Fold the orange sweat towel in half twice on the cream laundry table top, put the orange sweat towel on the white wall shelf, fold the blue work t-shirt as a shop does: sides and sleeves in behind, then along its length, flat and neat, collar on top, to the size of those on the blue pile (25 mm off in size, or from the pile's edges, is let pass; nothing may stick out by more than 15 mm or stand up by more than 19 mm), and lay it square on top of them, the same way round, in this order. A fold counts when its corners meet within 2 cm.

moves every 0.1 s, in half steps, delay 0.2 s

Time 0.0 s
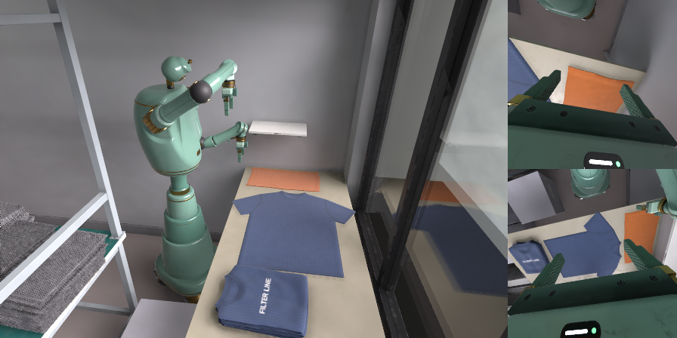C528 R470623636500600500511500599110e446580569 L480730717499600500512500599110e413699709

hold
R498500500
R497502505502500502500
R496504513507502503500
R493508519511504504500e506510499
R488512528513506508500e508512499
R483512535518510512500e512520500
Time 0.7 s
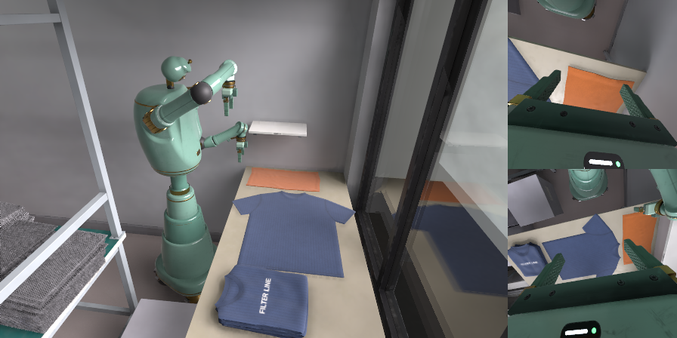C528 R469624638498600504513496599110e447582569 L480730717499600500512500599110e413699709

R480512543522512515500e514526498
R475512550525514519500e516530498
R468508559530516524500e518536497
R463504566533520532500e520542497
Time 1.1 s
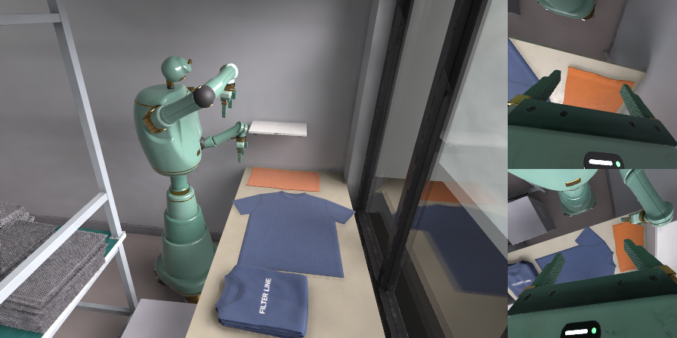C528 R465627647488597520523483596110e450587569 L480730717499600500512500599110e413699709

R458496571536526537500e520546497
R454484573537530545500e520552495
R452470574538532555500e520560495
R456456573540536565500e517564493
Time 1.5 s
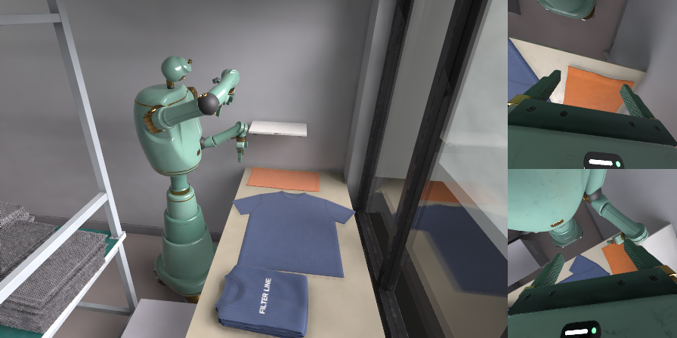C528 R456626662470583547546470583110e454596568 L480730717499600500512500599110e413699709

R461440568537538575500e515568494
R470424561535538586500e514574496
R485412553534538596500e512582500
R506402540532538609500e508588499
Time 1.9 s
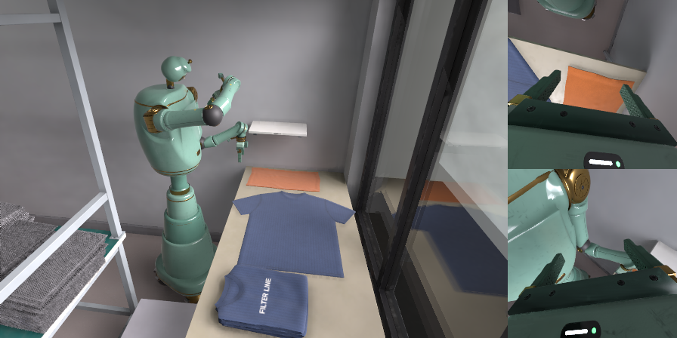C528 R448614677452545576580486559110e457610568 L480730717499600500512500599110e413699709

R528396524529534619500e501586496
R551400507527526629500
R574412491528520633500
R592436479528516633500
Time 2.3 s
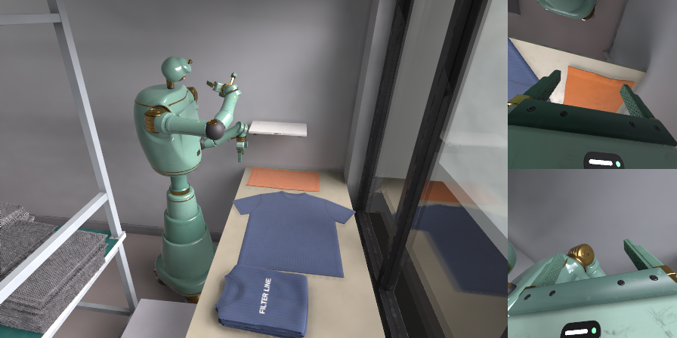C528 R455591683464480591571557541110e458627568 L480730717499600500512500599110e413698709

R607464470527514629500
R610496466526514624500
R606530466521516614500
R599562469511518605500e472572504 L498498500
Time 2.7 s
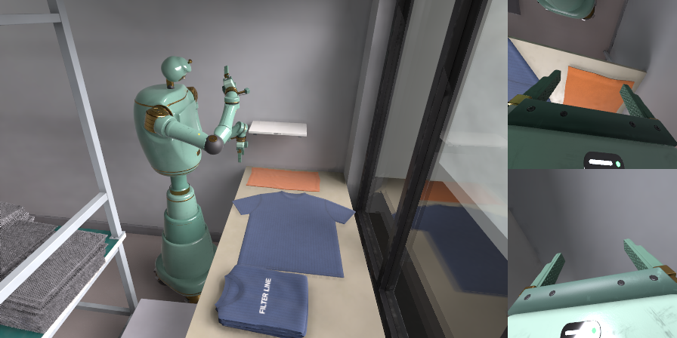C528 R478586677511450586503586550110e455645568 L480730717499600500512500599110e413699709

R589590473502518597500e472564504
R579616476493518592500e470558504
R567634474489520589500e472550502
R552648470484520585500e472542500
